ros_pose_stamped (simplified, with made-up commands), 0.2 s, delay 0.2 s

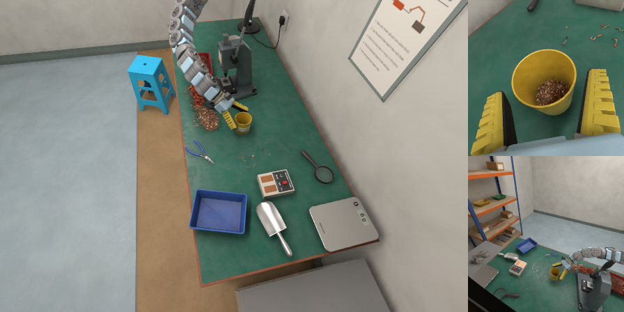R 713 91 63, 54 62 -57, 75 -66 -1, 92. Base. Camera 1358 -115 844, -50 14 -85, 22 98 3
pose: {position: {x: 0.7131, y: 0.0911, z: 0.0631}, orientation: {x: -0.807, y: -0.366, z: -0.420, w: 0.194}}
gripper: {position: 0.0919}
base: {forward: 0.0000, left: 0.0000, turn_left: 0.000}

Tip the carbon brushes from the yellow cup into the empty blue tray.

pose: {position: {x: 0.7294, y: 0.1094, z: 0.0484}, orientation: {x: -0.809, y: -0.364, z: -0.420, w: 0.189}}
